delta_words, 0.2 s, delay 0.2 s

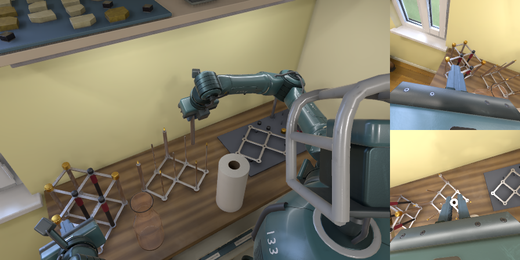R -15 593 692, -22 88 43, 90 0 45, 14. L -300 589 304, -54 49 68, 78 -1 63, 0. Base. Camera 906, -1 69 73, 100 1 0

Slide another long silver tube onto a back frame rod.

R left 72 up 15 near 79 ccw 6 close 7 L right 0 tipaway 0
